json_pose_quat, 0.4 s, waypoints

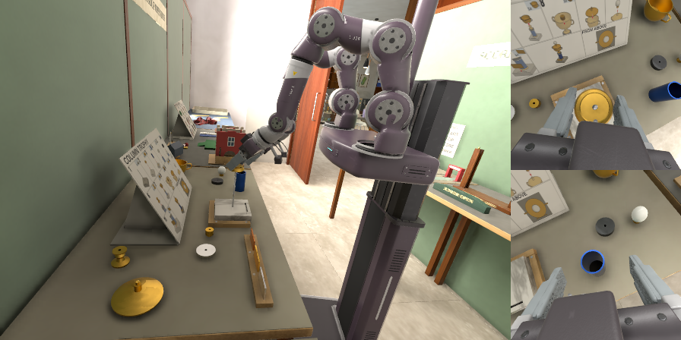R 411 -227 159, 65 -7 -75, -10 -99 0, 94. L 456 22 208, 60 -25 -76, -38 -92 1, 56. Base. Camera 390 859 484, -1 -94 -33, -99 -3 11
{"right": {"position": [0.411, -0.227, 0.159], "rotation": [0.019, 0.935, -0.048, 0.351], "gripper": 0.094}, "left": {"position": [0.456, 0.022, 0.208], "rotation": [0.069, 0.921, -0.181, 0.339], "gripper": 0.056}, "base": [0.000, 0.000, 0.000]}

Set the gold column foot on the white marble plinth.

{"right": {"position": [0.412, -0.227, 0.159], "rotation": [0.018, 0.935, -0.048, 0.351]}, "left": {"position": [0.455, 0.022, 0.115], "rotation": [0.070, 0.920, -0.181, 0.340], "gripper": 0.046}}
